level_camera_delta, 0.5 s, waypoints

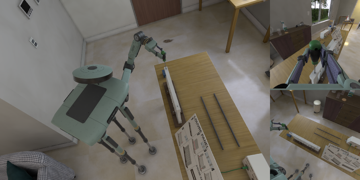R -37 953 991, 65 33 -68, -72 0 -69, 32. Base. Camera 2170, -21 79 58, 97 26 0

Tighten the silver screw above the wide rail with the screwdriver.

R501504498501488501468 B500500500
